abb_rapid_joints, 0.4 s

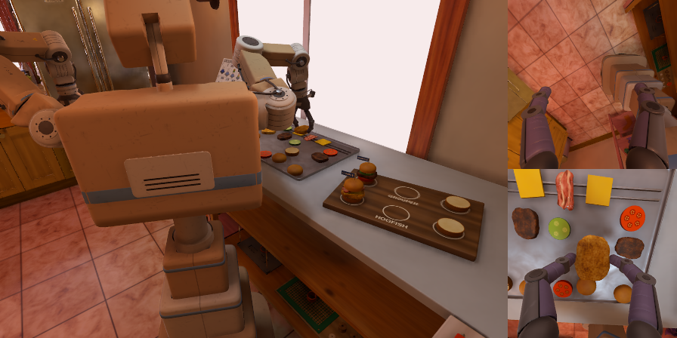R joints 115 -14 105 98 68 17 -27, 410 -466 118, 9 -14 -98, -86 -51 -1, 49, tips 0 -33 146, 0 33 146. L joints -22 136 38 115 -74 39 -124, 330 371 209, 0 0 -100, 0 -100 0, 126, tips 0 75 146, 0 -74 147. Torso joints 481. Base. Camera -713 -129 572, 87 -9 -49, -13 -99 -5
T_ROB_R: MoveAbsJ [115.4,-13.9,105.1,98.0,68.4,16.8,-26.8], vmax, fine, tool0;
T_ROB_R: g_MoveTo 48.9;
T_ROB_R: Set_thumb [0.0,-32.6,145.9];
T_ROB_R: Set_index [0.0,32.9,146.2];
T_ROB_L: MoveAbsJ [-22.4,135.9,37.6,115.3,-73.6,38.5,-124.3], vmax, fine, tool0;
T_ROB_L: g_MoveTo 126.1;
T_ROB_L: Set_thumb [0.0,74.5,146.0];
T_ROB_L: Set_index [0.0,-74.1,146.5];
Set_torso [480.7];
Set_base [0.0,0.0,0.0];

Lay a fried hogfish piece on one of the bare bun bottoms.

T_ROB_R: MoveAbsJ [117.6,-7.6,96.5,110.6,69.2,17.4,-35.0], vmax, fine, tool0;
T_ROB_R: g_MoveTo 34.0;
T_ROB_R: Set_thumb [0.0,-28.0,145.1];
T_ROB_R: Set_index [0.0,26.4,145.3];
